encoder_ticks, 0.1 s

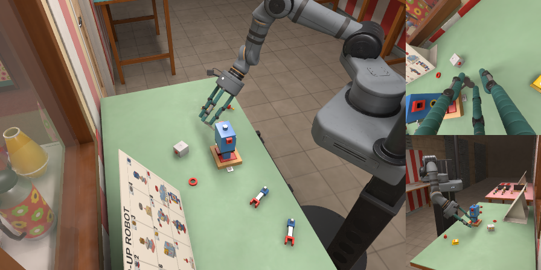R joints 44 -61 65 101 90 48 9, 556 206 75, 12 71 -70, 98 -20 -3, 43. Torso joints 834. Base. Camera -81 849 881, 51 -49 -71, -72 -70 -3
2553,1349,2793,3195,3075,2594,2148,43,834,0,0,2048

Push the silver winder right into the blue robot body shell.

2687,1265,2924,3135,3101,2834,1936,4,839,0,0,2048
